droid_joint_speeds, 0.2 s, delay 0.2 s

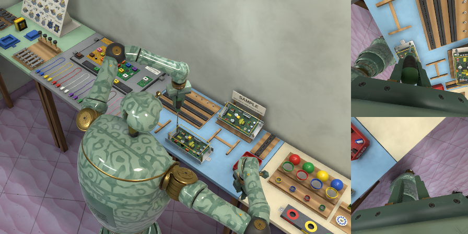R joints 76 93 -73 135 -126 101 -141, 332 -385 121, 1 -1 -100, -47 -88 0, 28. L joints 135 21 -123 96 146 -84 139, 499 103 228, 0 -1 -100, 82 -57 1, 29. Torso joints 279. Base. Camera -557 -688 1602, 53 40 -75, 63 -78 2

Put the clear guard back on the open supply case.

[0.00, 0.02, 0.00, 0.00, 0.01, -0.02, -0.01, 0.74, 0.62, -0.71, -1.08, -0.07, 0.94, 0.81, 0.93, 0.83, 0.000, 0.000, 0.000, 0.00]
